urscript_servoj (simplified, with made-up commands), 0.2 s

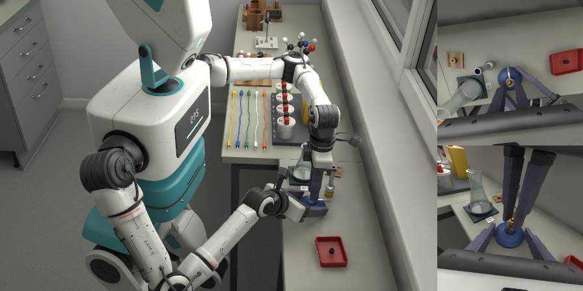R joints 27 12 -57 107 -155 52 6, 442 156 17, 43 73 -52, 86 -51 0, 82. L joints 83 39 -84 105 -95 93 83, 443 158 59, 0 0 -100, 30 -95 0, 22. Torso joints 311. Base. Camera 542 -867 967, -29 75 -60, 94 35 -1
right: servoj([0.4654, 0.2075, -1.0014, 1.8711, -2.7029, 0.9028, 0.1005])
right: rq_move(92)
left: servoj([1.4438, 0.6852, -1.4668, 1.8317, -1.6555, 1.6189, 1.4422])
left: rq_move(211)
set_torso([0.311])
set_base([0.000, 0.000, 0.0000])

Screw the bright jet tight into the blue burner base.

right: rq_move(112)
left: servoj([1.4441, 0.6867, -1.4652, 1.8333, -1.6549, 1.6188, 1.8959])
set_base([0.000, 0.000, -0.0002])
